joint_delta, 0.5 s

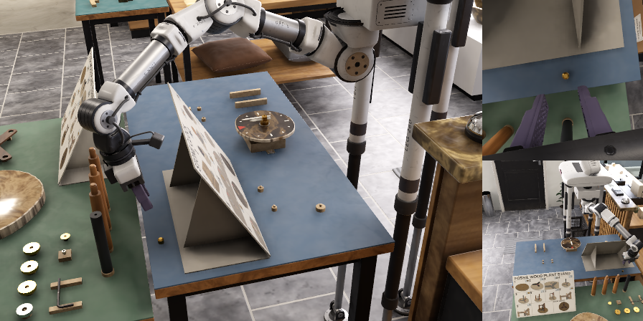R joints 1 120 -143 66 -26 78 -150, 787 193 128, -28 -1 -96, -5 100 0, 37. Torso joints 679. Base. Camera 801 1202 834, -19 -83 -53, -97 24 -3

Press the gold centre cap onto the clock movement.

R548423593535381463566500 T501
